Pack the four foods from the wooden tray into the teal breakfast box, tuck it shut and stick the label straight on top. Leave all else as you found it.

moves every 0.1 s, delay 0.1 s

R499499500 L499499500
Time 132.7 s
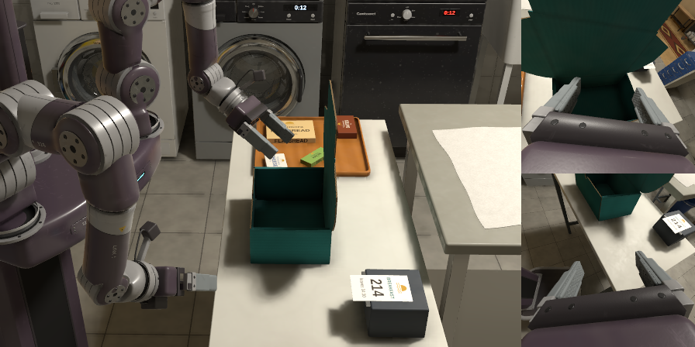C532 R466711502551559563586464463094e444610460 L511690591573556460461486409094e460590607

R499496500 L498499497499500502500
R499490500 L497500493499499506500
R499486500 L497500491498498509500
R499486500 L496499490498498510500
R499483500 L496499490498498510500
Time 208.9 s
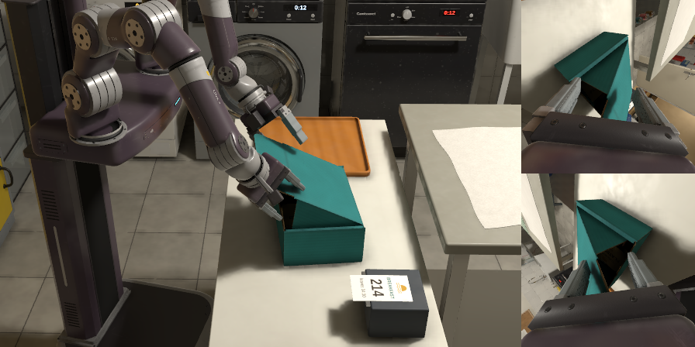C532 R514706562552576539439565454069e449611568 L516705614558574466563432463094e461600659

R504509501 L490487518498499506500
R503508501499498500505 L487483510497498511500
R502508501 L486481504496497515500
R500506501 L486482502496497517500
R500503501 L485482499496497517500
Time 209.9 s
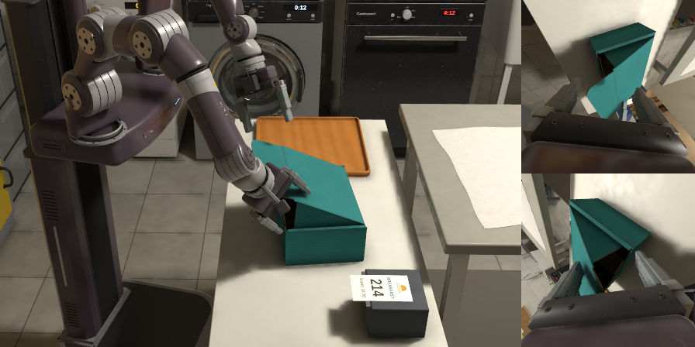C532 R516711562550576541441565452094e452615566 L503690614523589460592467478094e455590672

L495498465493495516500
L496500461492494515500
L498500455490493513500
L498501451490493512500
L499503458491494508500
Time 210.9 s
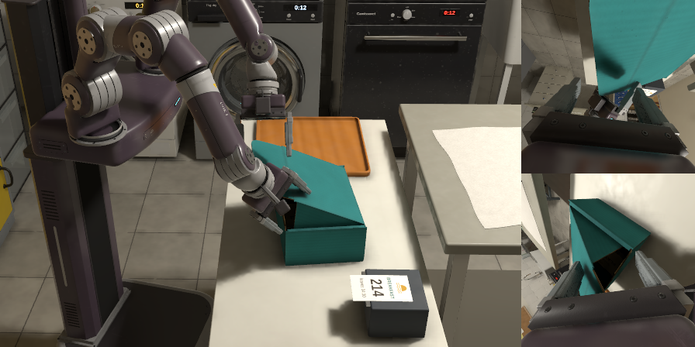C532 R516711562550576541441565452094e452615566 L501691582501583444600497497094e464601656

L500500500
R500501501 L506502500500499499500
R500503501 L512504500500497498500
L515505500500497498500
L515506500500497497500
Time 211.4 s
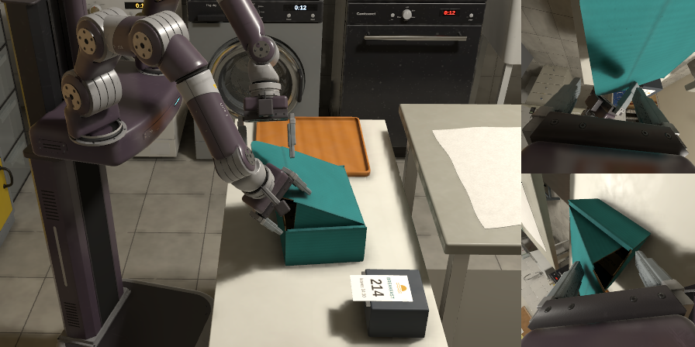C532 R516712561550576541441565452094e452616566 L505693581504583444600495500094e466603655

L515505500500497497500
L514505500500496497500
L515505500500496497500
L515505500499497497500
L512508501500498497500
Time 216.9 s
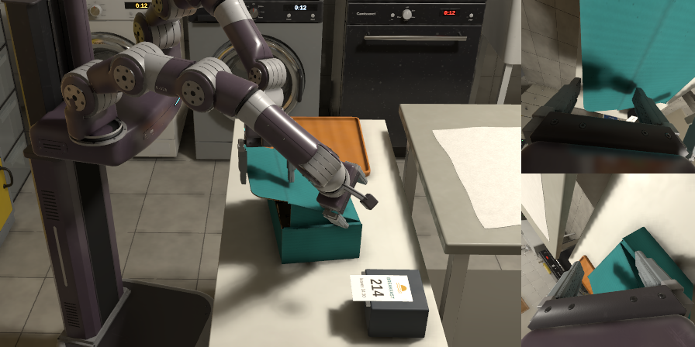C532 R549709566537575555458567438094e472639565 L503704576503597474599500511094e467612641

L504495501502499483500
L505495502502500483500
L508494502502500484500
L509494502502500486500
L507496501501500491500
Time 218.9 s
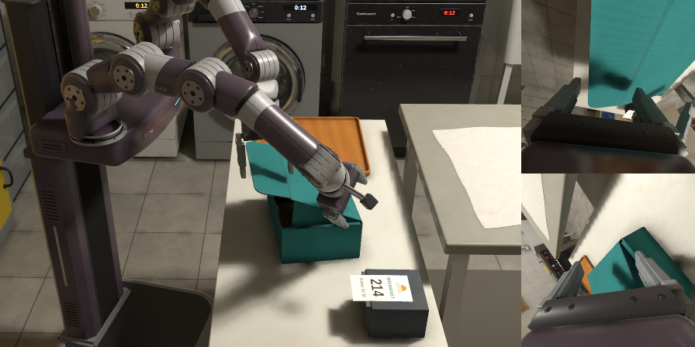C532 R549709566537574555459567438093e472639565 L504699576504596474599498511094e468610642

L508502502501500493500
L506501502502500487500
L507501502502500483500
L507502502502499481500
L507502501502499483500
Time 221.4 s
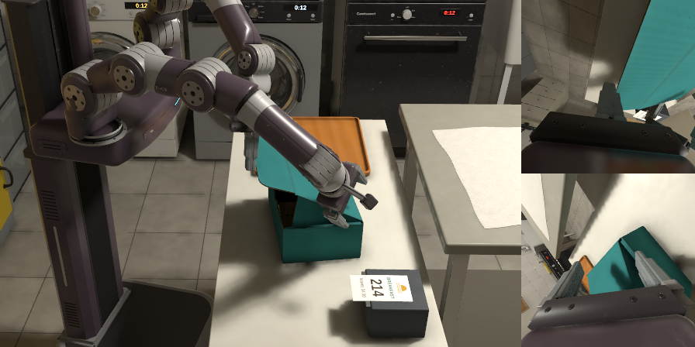C532 R548709566537575555458567438093e472639565 L494695575493595469599510510000e465606644

L506505502
L505509501500499498500
L505511501
L504511501500500498500
L504509501500500498500
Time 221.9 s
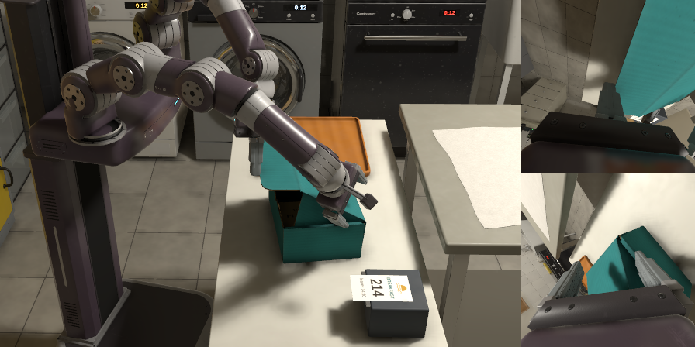C532 R548709566538574555459567438093e472639565 L496699576495595469599509511000e466609643

L502506501500500498500
hold
hold
hold
L504506501500500496500
L508512502501500492500
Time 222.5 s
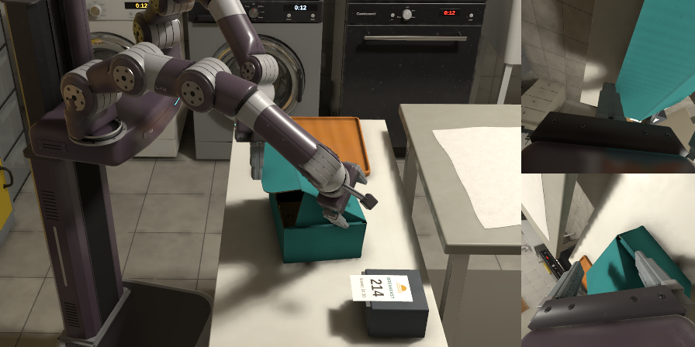C532 R548709566537575555459567438093e472639565 L497701576497595469599507511000e466609642

L510515502501500490500
L511515502501499490500
L512515502501499490500
L513514503502500489500
L513513503502500489500
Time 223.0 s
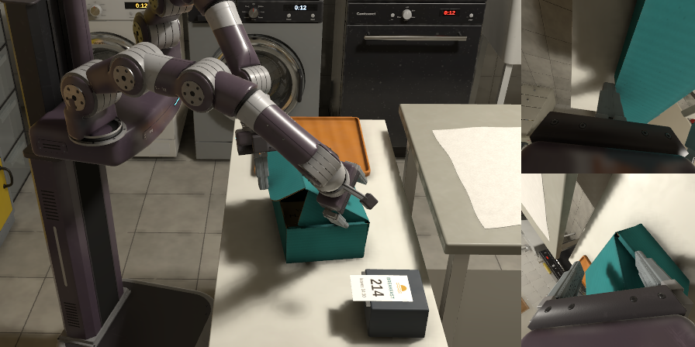C532 R549709566537575555459567438093e472639565 L502709576513595470599490511000e465612640

L513512502501499489500
L514511502501499489500
L515509503501500490500
L515508503501500490500
L514507502501500491500
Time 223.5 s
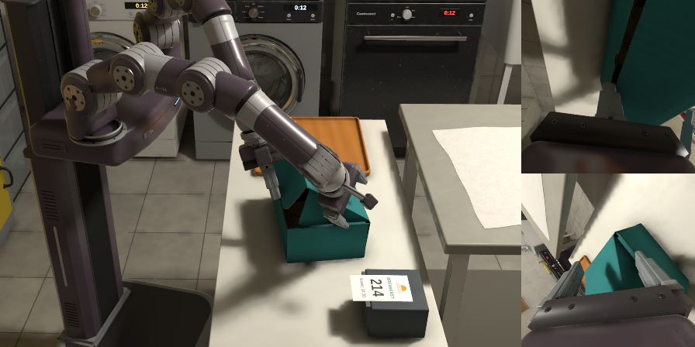C532 R549709566537575555459567438093e472639565 L510715577531591472595471510000e465617637

L508503501
L503500501500500498500
hold
hold
L504499502
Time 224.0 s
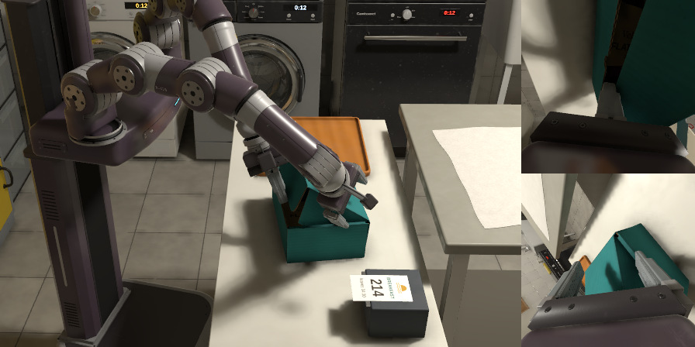C532 R549709566537575555459567438093e472639565 L512717577537589473593465510000e465618637

L507500502
L508500502
L506499502
L504499502
L500499502
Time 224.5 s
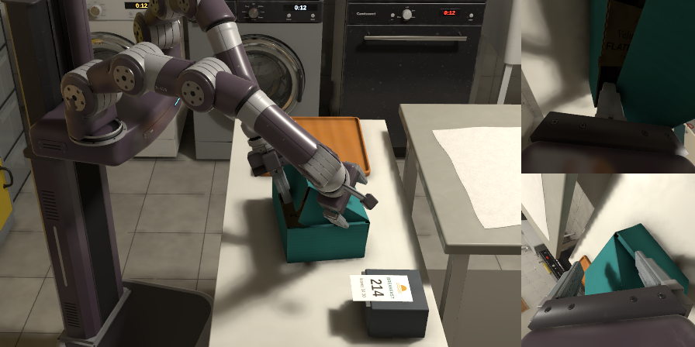C532 R549709566537575555459567438093e472639565 L515717578537589472593465510000e467619637

L493496501500500504500
L485491500499500510500
L481486499499500513500
L479483499498500515500
L478478498498500516500
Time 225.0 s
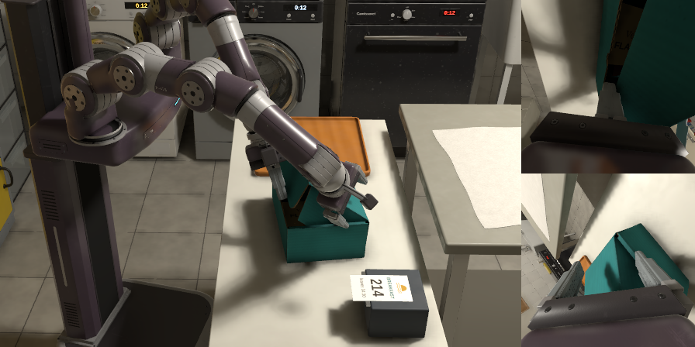C532 R549709566537574555459567438093e472639565 L509713577524593472597478510000e467614639

L480473498498500516500
L483468499498501514500
L487464499497501512500
L491461499
L496458500499500503510
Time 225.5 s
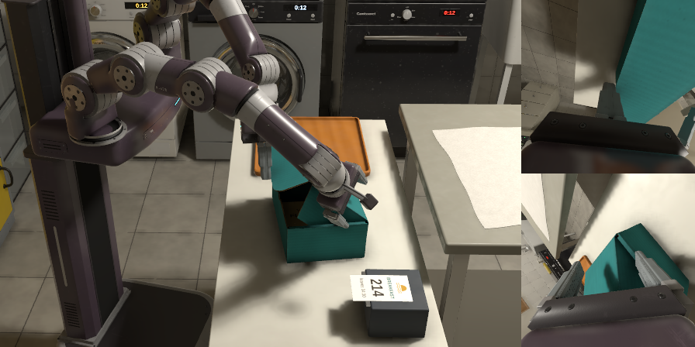C532 R549709566537575555459567438094e472639565 L501698576501595469599502511000e466607644

L503460501499500500508
L512466503499500499525
L522477504499500498500
L529488504499500498540
L532493505499500499531
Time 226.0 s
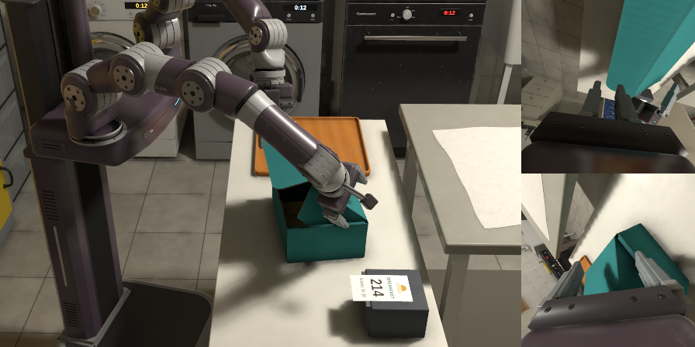C532 R549709566537575555459567438094e472639565 L507681577502594467599501511042e467604648

L532496506499500499529
L528502505499500498500
L522509504500500498508
L514513503500500499500
L508515502
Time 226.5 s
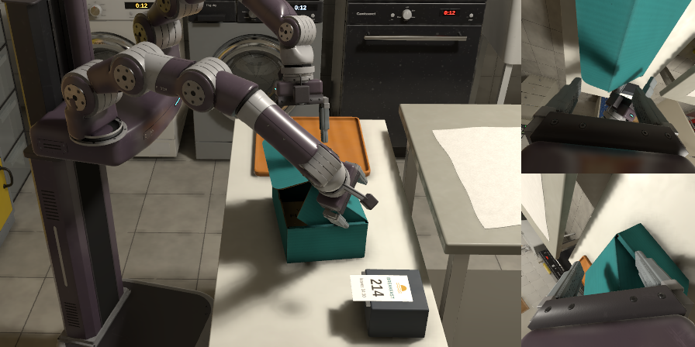C532 R549709566537575555458567438093e472639565 L522682579504594467599499510092e475610647

L503509501
L500503501
hold
hold
L495506501500500499500
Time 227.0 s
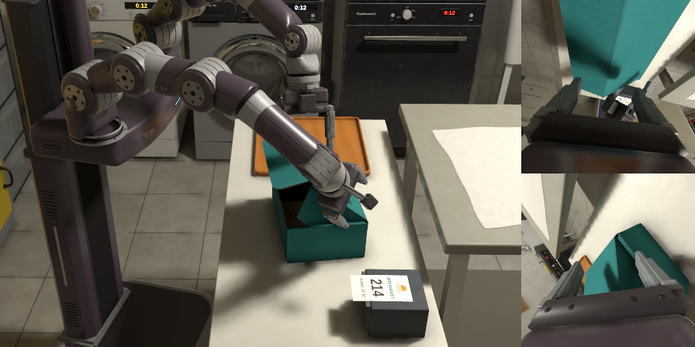C532 R549709566537575555459567438093e472639565 L524686579504594466599499511092e476611647

L492514501500500498500
L490517501500500497500
L490517501500500497500
L493517501500500497500
L496516501500500497500
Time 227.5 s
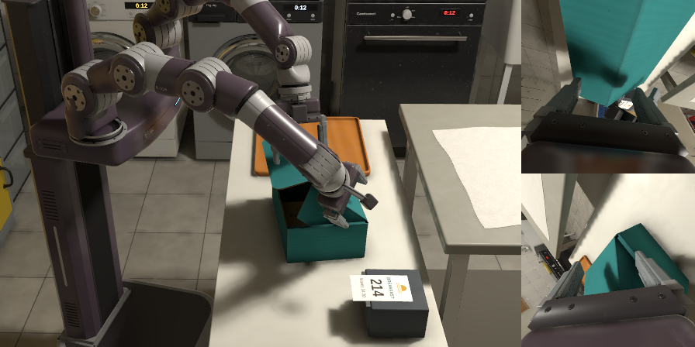C532 R549709566537575555459567438093e472639565 L520694579508594466599495511092e473611646

L500515502500500497500
L502514502
L504514502501500498500
L506513502501500496495
L506511502501500492500
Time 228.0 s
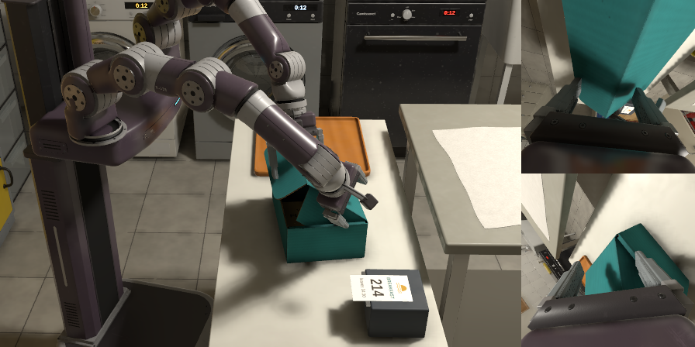C532 R549709566537575555459567438093e472639565 L520702579512594467599491510092e474614644

L505509502501500488489
L504508502502500485500
L504507502502500484491
L503506502502500485500
L501506501502500487496
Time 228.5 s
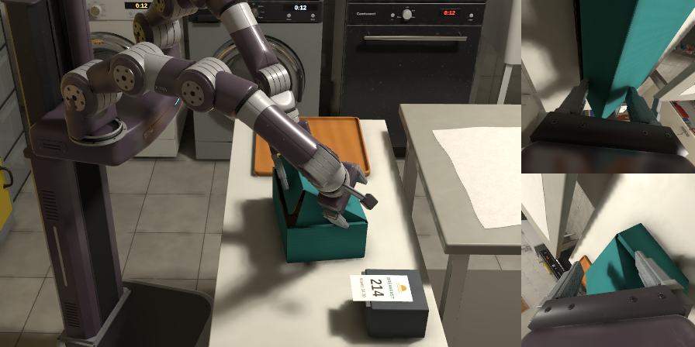C532 R549709566538574555459567438093e472639565 L523707579534589469594467510068e470614641

L500507501501500489500
L499506500501500491500
L498506500501500493500
L498506500501499494500
L499507501501499494500
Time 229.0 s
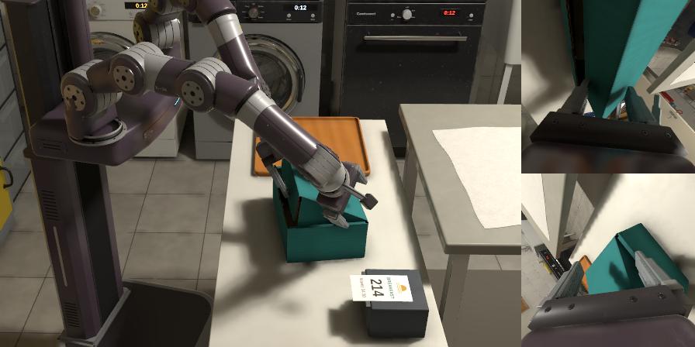C532 R549709566537574555459567438093e472639565 L522711579548583471587452509064e466618640

L498506501500500495508
L495503501500500502500
R498502502 L493501500499500509522
R498498502 L492500500498500512500
R498493502 L491499500498500513500
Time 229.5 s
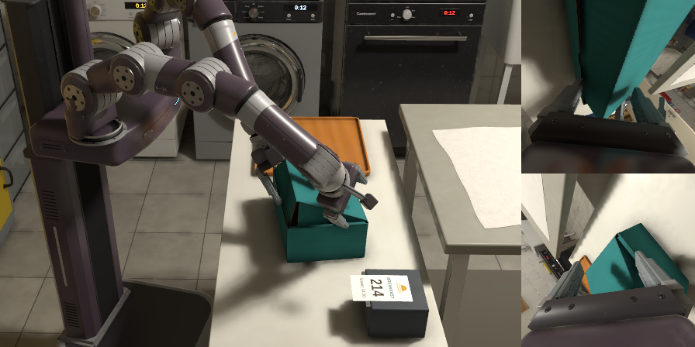C532 R549709566537574555459567438094e472639565 L520713579545584471589456510094e466617639

R499493502 L493498500499501508500
R499495502
hold
hold
R502496488501502499500 L496507501
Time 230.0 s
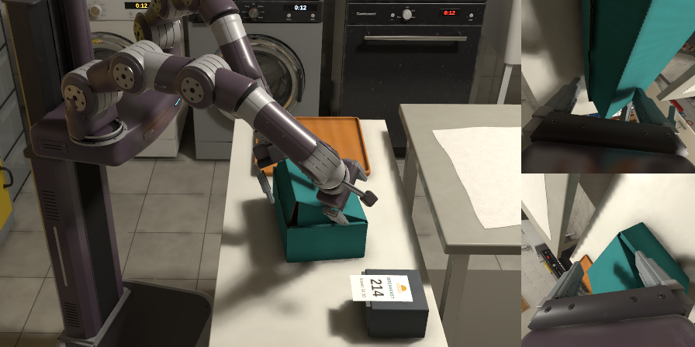C532 R548707566537574556459567438094e472637565 L518713578536588470593465509094e468615639

R505493473502504498497 L494515501
R504493463504509496500 L494520501
R500495460505514494486 L495520501
R493498461506516493500 L496516501
R485501463506516492489 L497512502
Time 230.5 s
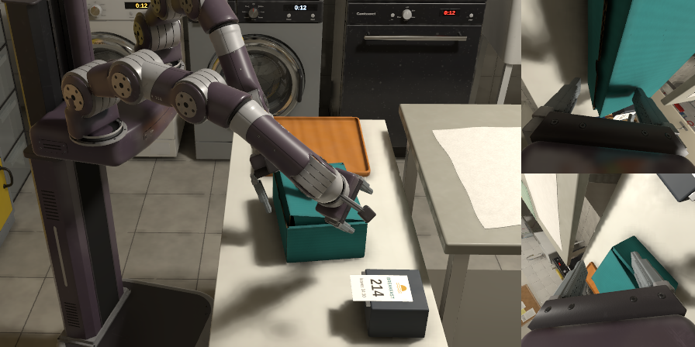C532 R549705549551568553455574450080e467642556 L516721578537588470593464509094e468621637

R480504463506517492500 L498509502
R479505464506517493489 L499507502
R478506464506516493500
R478506464506516493489
R478506464507516493500
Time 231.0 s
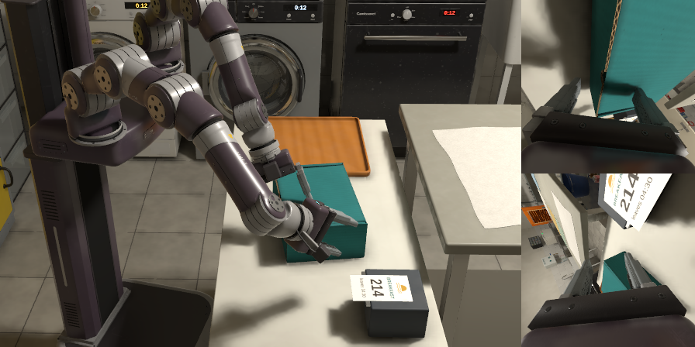C532 R538708529574553541454585473047e455641547 L515724578537588469593464509094e468623636

R479506465507516493489
R484509466506516493500
R491512469506516493500
R505513482505514494500
R517512496503510496500
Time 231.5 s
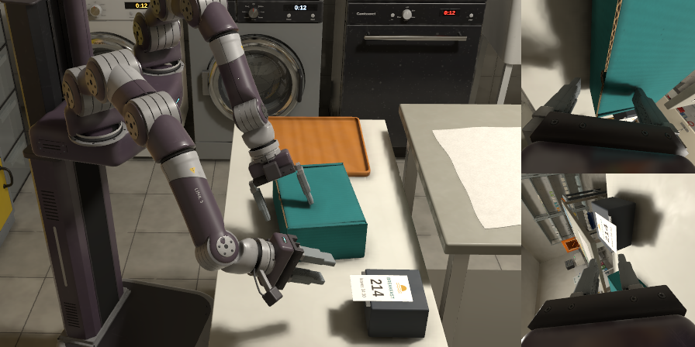C532 R531713511590538523462592497036e449649541 L515724578537588470593464509094e468623636

R515507503501506498500 L499501502
hold
R501499502
hold
R501500502500500499500 L499499501
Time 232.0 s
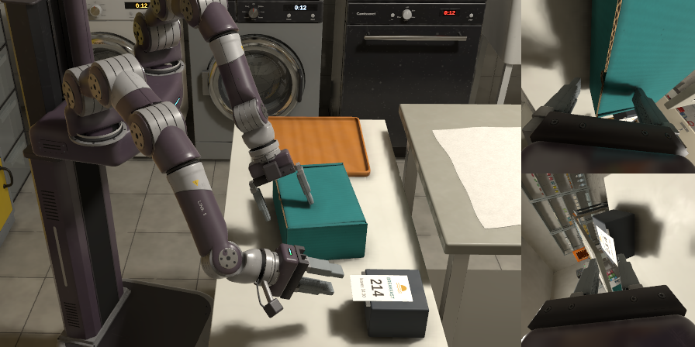C532 R535716510592535517464593502036e451651542 L515725578537588469593464509094e468623636

R505504503500499496500 L498490501
R509510503500498493500 L497477502500501500500
R512512504500498492500 L497463507502505498500
R512511504500499493500 L500456514505509495481
R513506505500500495500 L510459524507512493500
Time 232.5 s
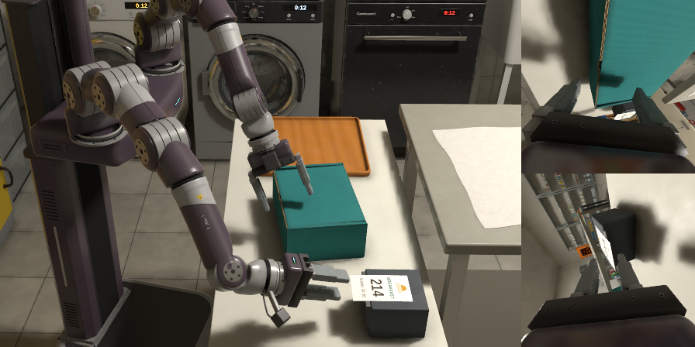C532 R540721511595526519473596501036e453664542 L515713580537588469592462504092e466612641

R512502505 L521470533509513492468
R512501504499500499500 L532486539509514492500
R510500504499500500464 L539500541509514492469
R506499503500500500500 L541506541509514491500
L537506538508513492500
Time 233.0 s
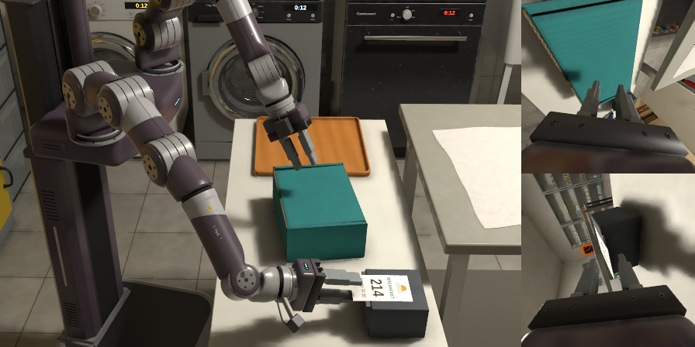C532 R547723513595524519476597500009e455669544 L530705598542586472584451475015e473607651

L523503525505508495500
hold
L501499501501500499500
hold
hold
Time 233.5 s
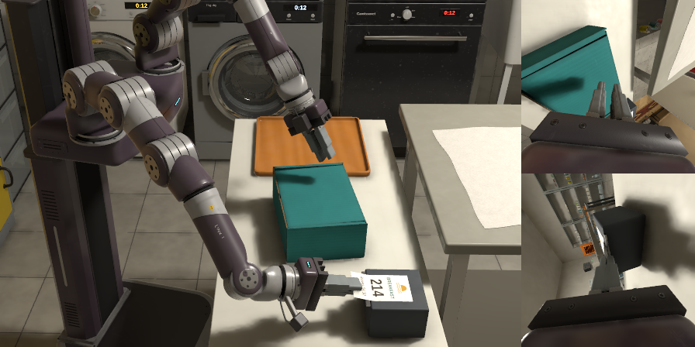C532 R547722513595523520477597500000e455669544 L538706606545585473577448463015e476607654

hold
R499497501500500507500 L508501510502503498485
R499491500500500512500 L514502516503505497500
R500486500500500514500 L511501513502504498500
R502484501500501514500
